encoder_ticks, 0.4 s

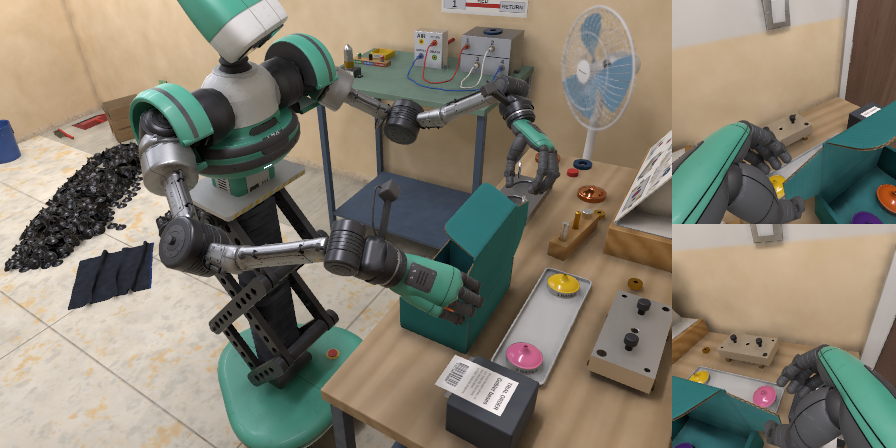R joints 65 32 -34 65 77 -64 22, 674 -167 1077, -4 67 -74, 100 6 0, 40, tips 15 19 124, 21 74 126, 4 74 125, -12 75 122, -27 77 109. L joints 53 29 -15 79 64 -74 10, 637 192 1077, 2 -53 -85, -97 20 -14, 40, tips 15 -19 125, 21 -74 126, 4 -75 126, -13 -75 122, -27 -77 109. Torso joints 301. Base. Camera 966 -758 1651, -56 62 -56, 78 62 -9
2783,2410,1662,2784,2922,1315,2302,40,15,19,124,21,74,126,4,74,125,-12,75,122,-27,77,109,2646,2377,1875,2942,2774,1204,2159,40,15,-19,125,21,-74,126,4,-75,126,-13,-75,122,-27,-77,109,301,0,0,2048

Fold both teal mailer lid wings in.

2783,2410,1661,2786,2921,1315,2304,40,15,19,124,21,74,126,4,74,125,-12,75,122,-27,77,109,2654,2359,1892,2905,2737,1213,2315,40,15,-19,125,21,-74,126,4,-75,126,-13,-75,122,-27,-77,109,301,0,0,2048
